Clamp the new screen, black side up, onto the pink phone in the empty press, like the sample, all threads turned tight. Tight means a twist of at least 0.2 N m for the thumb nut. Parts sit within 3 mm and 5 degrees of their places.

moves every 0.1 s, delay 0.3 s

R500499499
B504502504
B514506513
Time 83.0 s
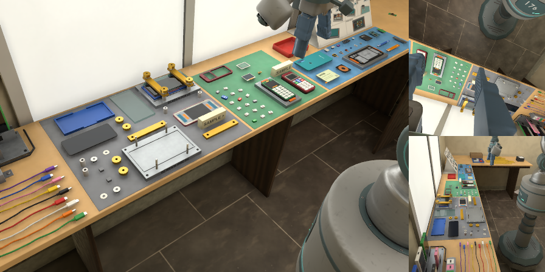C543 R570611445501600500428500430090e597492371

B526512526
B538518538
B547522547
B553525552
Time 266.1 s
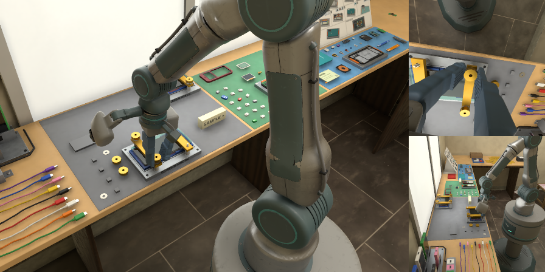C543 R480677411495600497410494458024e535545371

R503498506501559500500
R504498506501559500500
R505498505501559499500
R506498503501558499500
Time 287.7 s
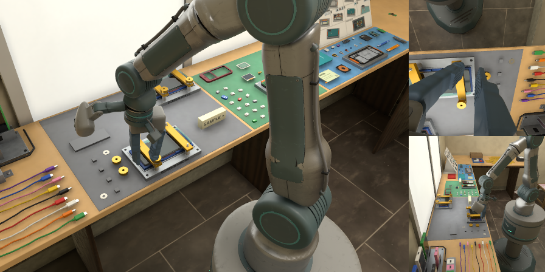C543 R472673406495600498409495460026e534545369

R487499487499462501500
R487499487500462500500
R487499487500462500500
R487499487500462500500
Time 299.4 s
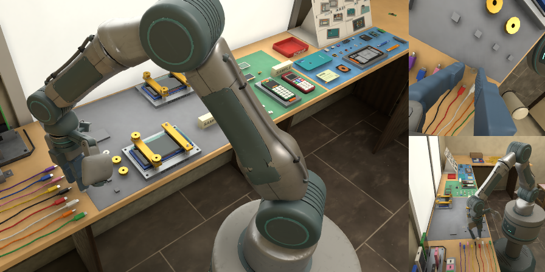C543 R438685394511599491576486437026e500561374

R498499498498537500500
R499499498498537500500
R499498498498537500500
R498498499498537500500
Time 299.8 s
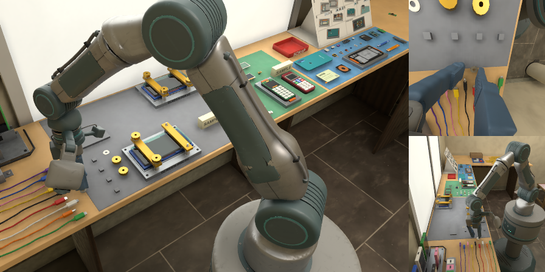C543 R437685393506598484531483406026e501561376

R498499499498537501500
R498499499498537502500
R498499499498537502500
R498499500498533501500
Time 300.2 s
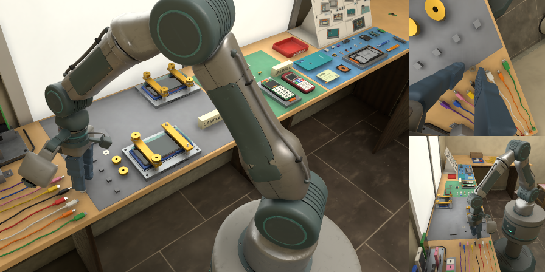C543 R436685392496598480476480405026e504559376

R498498500499528501500
R499500500500518501500
R500501499500509501500
hold
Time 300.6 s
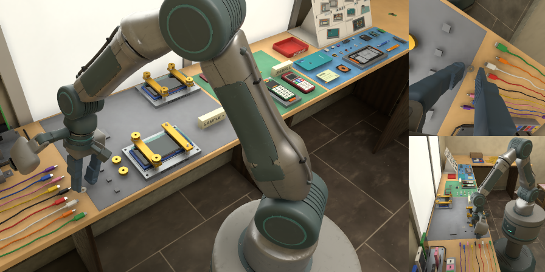C543 R434685392485597483432477430026e508556375

hold
R501499500500500500500
R501499500
hold
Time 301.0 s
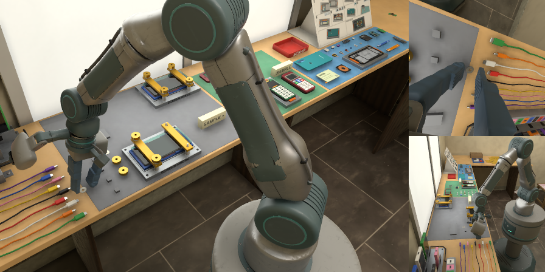C543 R434685392482597485424476440026e509556375

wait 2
R502501500500500501487
R503504501
R503506501
R502506500
R501505499
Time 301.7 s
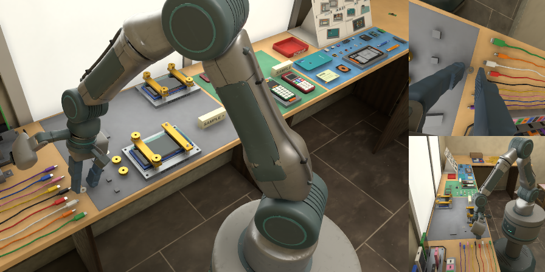C543 R435686392481597485424476440020e509556375

R501504499
R502502501
R504500502
R505499503
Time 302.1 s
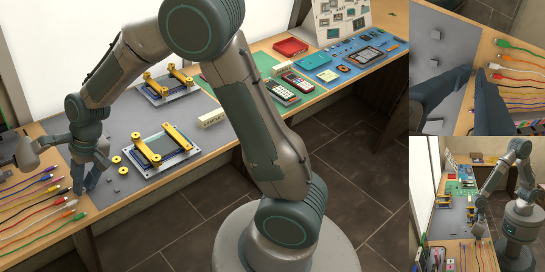C543 R435689392481597485424476440013e507557376

R506499503
R505499503
R505499503501500499500
R503499502503500496500
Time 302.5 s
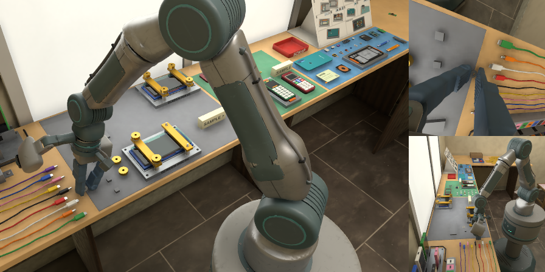C543 R436690393481597485424476440013e507557376

R503499501505500494500
R503499500506500491500
R503499500507500490500
R503499501506500491500
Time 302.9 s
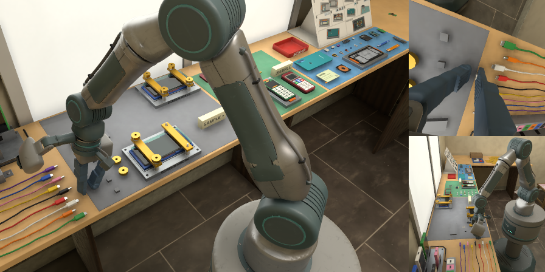C543 R437690394485598487423480439013e508557376

R503499501504500494500
R502499501502500497500
R502499501501500499500
R501499500
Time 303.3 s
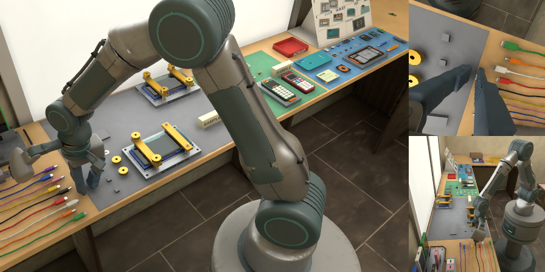C543 R437690394496600496421495438013e504558373

R500499500
R499498499
R499497498
R499495498
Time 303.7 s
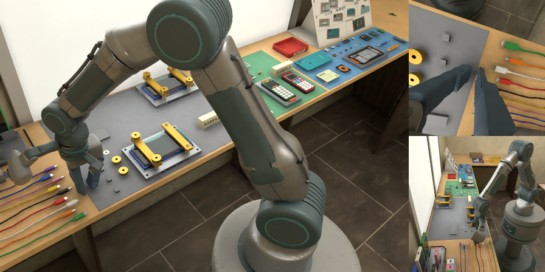C543 R437690394499600499421498438013e503558372

R499493499
R500494500
hold
hold
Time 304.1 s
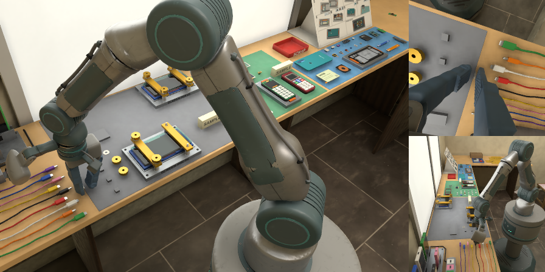C543 R436688393499600499421498438013e503558372

hold
R501493499
R501488499
R501487500
R501489500500498500513
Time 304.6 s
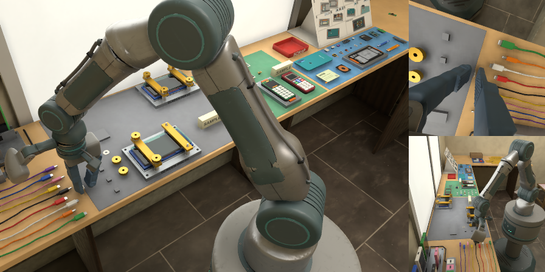C543 R436688393499600499421498438013e504558372

R501493500499490501500
R502497499498481502500
R502499499497472503500
R502499498496465503500
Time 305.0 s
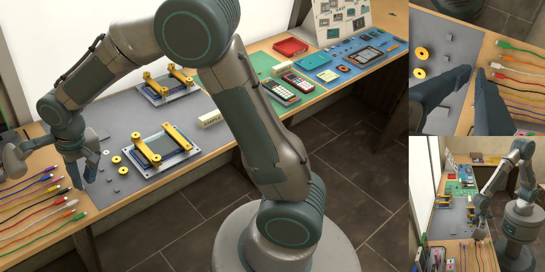C543 R436684393499600499422498438013e506556371

R503499498495463503500
R503499498494463502500
R504499498494462501500
R504499499494462501500
